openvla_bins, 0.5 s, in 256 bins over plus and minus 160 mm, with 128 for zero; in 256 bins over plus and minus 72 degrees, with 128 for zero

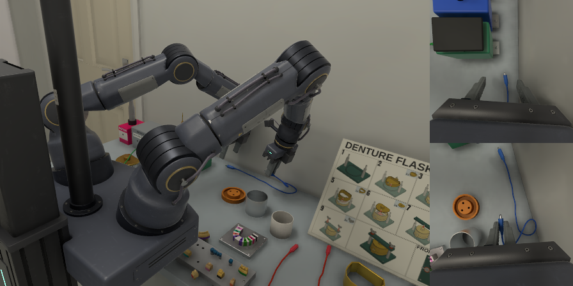R 191 97 1137, -23 77 60, 77 -23 60, 10. L 56 36 1286, -26 77 59, 70 -27 66, 68. Base. Camera 647, 5 -91 -42

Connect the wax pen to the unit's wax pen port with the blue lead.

128 128 128 128 128 128 0 128 140 133 128 122 126 123 128 128 128
